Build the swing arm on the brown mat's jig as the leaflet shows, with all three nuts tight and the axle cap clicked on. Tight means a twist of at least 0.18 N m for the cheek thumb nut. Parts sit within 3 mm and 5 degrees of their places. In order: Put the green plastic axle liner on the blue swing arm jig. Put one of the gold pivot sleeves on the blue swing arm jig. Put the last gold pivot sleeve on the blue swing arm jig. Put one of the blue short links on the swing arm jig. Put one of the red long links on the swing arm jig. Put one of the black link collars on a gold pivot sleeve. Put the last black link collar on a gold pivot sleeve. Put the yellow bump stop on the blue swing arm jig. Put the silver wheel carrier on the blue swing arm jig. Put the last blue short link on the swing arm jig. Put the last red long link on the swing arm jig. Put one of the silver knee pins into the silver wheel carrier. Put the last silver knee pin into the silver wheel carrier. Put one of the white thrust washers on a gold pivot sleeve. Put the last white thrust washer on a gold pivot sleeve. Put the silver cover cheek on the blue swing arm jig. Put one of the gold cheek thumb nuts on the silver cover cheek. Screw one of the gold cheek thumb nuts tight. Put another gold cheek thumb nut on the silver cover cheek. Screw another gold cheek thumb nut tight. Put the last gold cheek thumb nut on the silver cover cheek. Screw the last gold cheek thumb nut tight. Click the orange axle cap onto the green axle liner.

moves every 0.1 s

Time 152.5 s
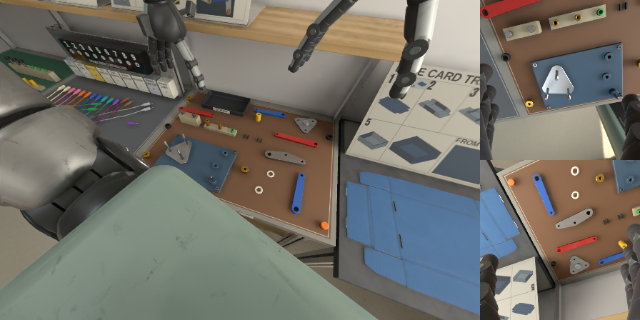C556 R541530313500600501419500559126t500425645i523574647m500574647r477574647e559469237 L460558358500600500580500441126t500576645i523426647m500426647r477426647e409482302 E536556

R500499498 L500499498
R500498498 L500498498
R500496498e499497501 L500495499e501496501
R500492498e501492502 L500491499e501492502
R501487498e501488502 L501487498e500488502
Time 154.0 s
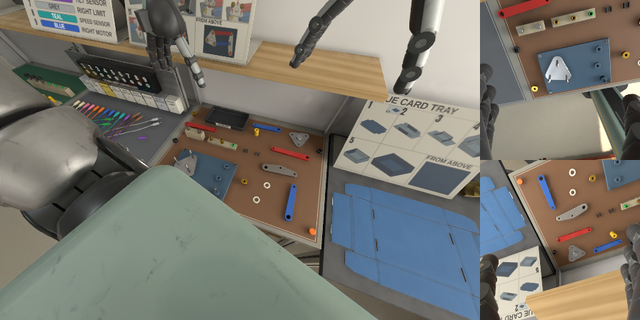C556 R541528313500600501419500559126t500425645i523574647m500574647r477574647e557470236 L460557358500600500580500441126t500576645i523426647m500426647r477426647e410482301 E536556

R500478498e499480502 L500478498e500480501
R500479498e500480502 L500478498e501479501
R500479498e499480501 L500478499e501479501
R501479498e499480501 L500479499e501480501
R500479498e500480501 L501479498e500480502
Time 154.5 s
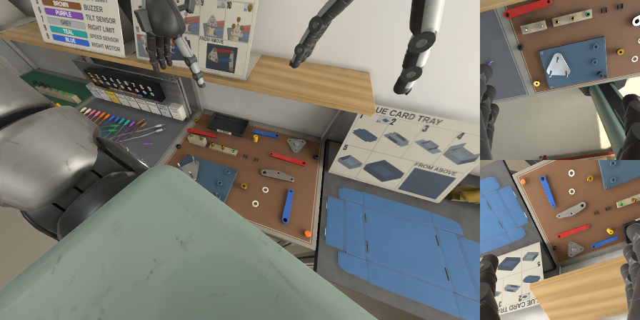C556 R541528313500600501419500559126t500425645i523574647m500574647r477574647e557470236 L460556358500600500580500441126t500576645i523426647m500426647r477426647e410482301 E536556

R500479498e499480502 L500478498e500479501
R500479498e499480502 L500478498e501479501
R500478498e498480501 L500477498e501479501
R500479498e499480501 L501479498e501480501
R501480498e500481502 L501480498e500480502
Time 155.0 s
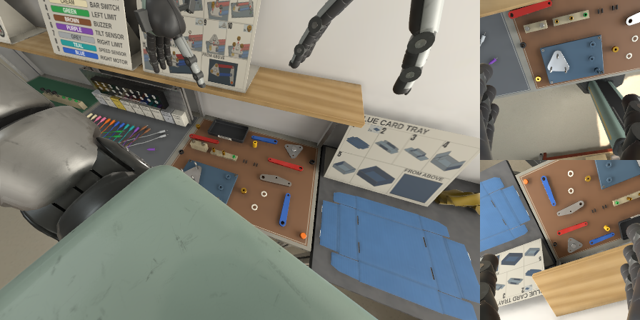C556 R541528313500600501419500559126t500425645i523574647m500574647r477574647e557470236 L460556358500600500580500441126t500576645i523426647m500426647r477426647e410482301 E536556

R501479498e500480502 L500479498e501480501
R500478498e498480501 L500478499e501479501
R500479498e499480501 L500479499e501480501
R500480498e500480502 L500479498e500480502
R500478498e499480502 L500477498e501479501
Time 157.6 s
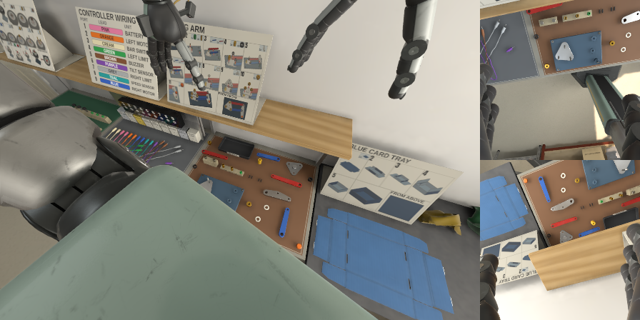C556 R540530313500600501419499559126t500425645i523574647m500574647r477574647e557469238 L459558358499600500580501441126t500576645i523426647m500426647r477426647e407482303 E536556

B501542537
B501546542
B500551547
B500554550
B500556552
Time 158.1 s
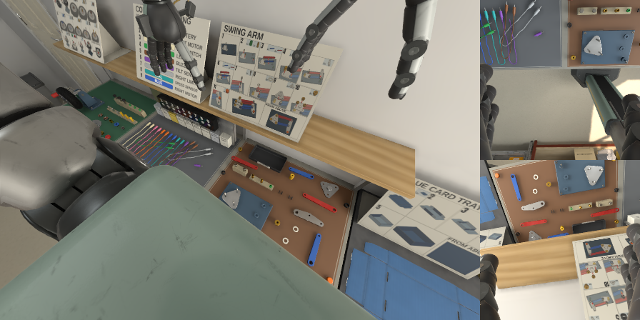C556 R540530313500600501419500559126t500425645i523574647m500574647r477574647e558469237 L459558358500600500580500441126t500576645i523426647m500426647r477426647e408482301 E536556

B500557552
B500557552
B500556551
B500552548
B501548544
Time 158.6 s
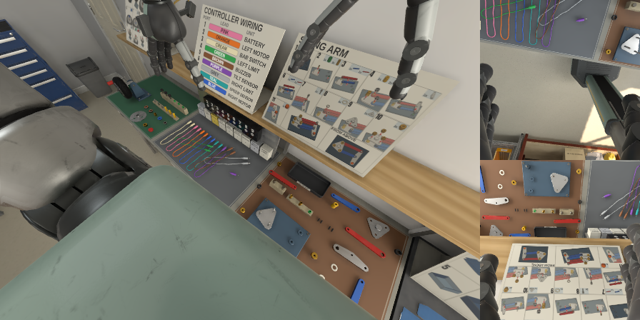C556 R541530313500600500419500559126t500425645i523574647m500574647r477574647e560469236 L460559357500600499580500441126t500576645i523426647m500426647r477426647e409482300 E536556

B501544540
B501537534
B500530528
B501522521
B501514514
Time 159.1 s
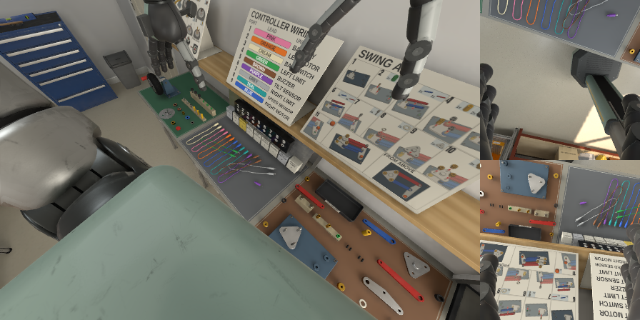C556 R541530313500600500419500559126t500425645i523574647m500574647r477574647e561469236 L460558357500600500580500441126t500576645i523426647m500426647r477426647e410482300 E537556

B500506506
hold
hold
hold
hold
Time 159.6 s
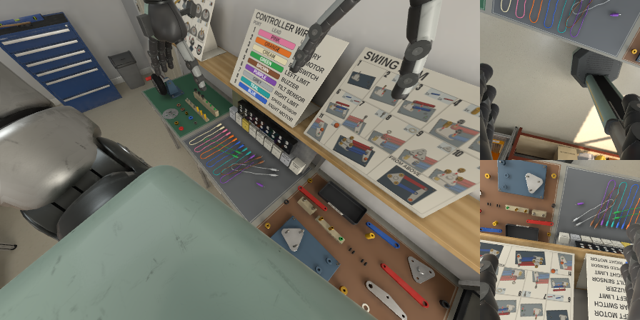C556 R541530313500600501419499559126t500425645i523574647m500574647r477574647e559469237 L460558358500600500580500441126t500576645i523426647m500426647r477426647e408482302 E536556

hold
E494500
E473500
E441499
R503499496 E407499
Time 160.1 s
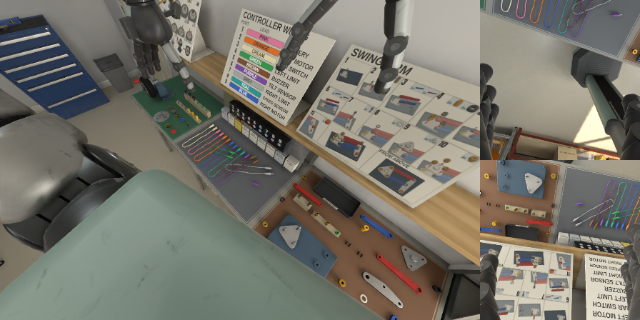C556 R533530317500600501414500551126t500425645i523574647m500574647r477574647e559469242 L448558353500600500586500449126t500576645i523426647m500426647r477426647e403482292 E531556

E382499
E372499
E377499
E397499
E430499
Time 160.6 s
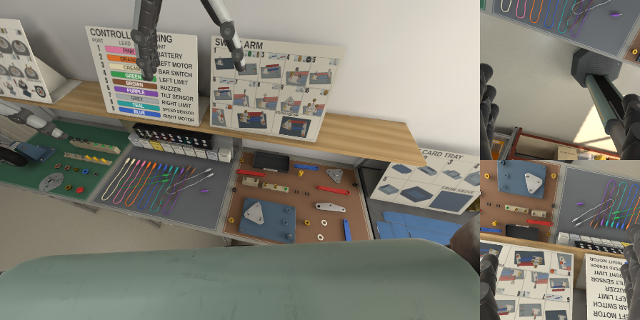C556 R477530319500600501401500490126t500425645i523574647m500574647r477574647e542469275 L387558298500600500600500510126t500576645i523426647m500426647r477426647e387482222 E494556

hold
hold
hold
L502499499
hold
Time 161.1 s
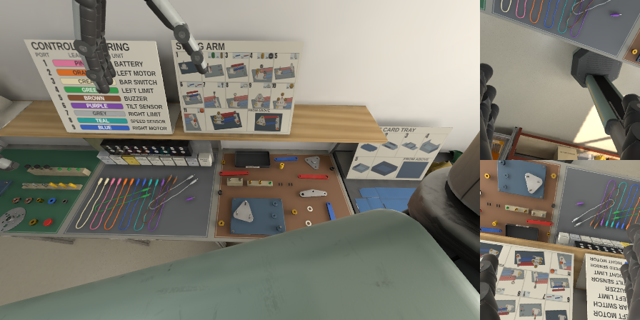C556 R466530315500600500403500477126t500425645i523574647m500574647r477574647e536469280 L379558283500600500597500523126t500576645i523426647m500426647r477426647e389482207 E487556

hold
hold
Ri500503499r500503499
Ri500511495r500511495
Ri500517491r500517491
Ri500519489r500519489
